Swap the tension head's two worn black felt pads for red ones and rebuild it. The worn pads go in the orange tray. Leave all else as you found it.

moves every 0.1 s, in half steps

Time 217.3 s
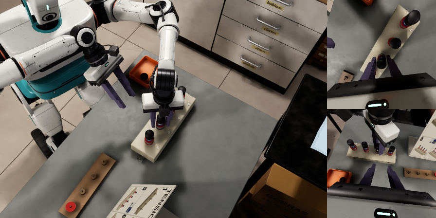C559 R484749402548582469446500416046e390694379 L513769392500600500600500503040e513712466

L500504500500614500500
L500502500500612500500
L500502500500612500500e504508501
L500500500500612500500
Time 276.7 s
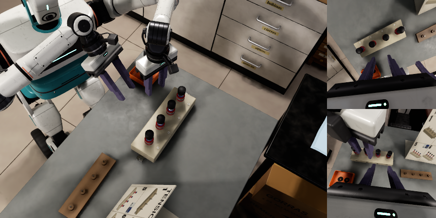C559 R484736402548582469446500416046e396702376 L507742411500600500424500435046e514699482

hold
hold
hold
hold
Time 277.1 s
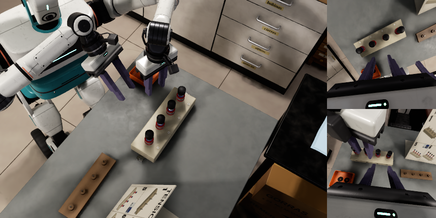C559 R484736402548582469446500416046e396702376 L507742411500600500424500435046e514699482

hold
hold
hold
hold
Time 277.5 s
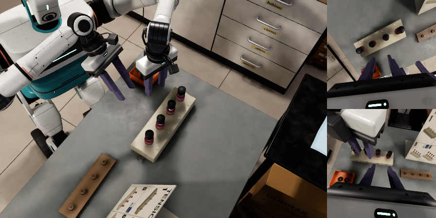C559 R484736402548582469446500416046e396702376 L507742411500600500424500435046e514699482

done
